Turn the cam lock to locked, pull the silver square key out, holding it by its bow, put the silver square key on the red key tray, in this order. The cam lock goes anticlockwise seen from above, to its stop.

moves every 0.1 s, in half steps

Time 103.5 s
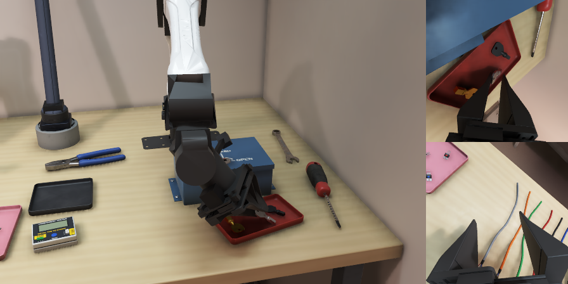C526 R346594414524569432448450431075 L522615418561579495573441466019

L486486502
L475466502
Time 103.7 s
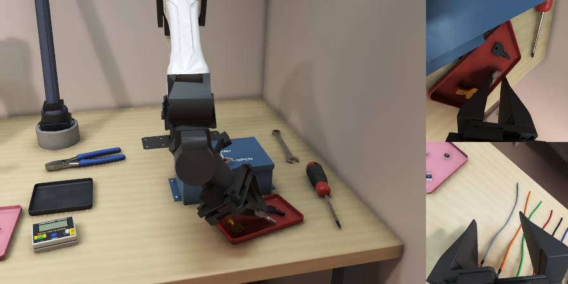C526 R346594414524569432448450431075 L521615418561579495573441466019

L468432500
L470404499497500499540
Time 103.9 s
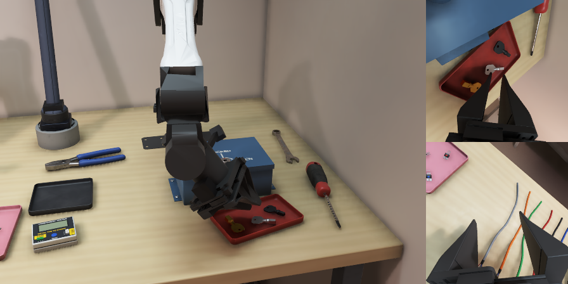C526 R346594415524569432448450431075 L518610418561579496574442465019

L478392500497500499540
L486400502497500499528
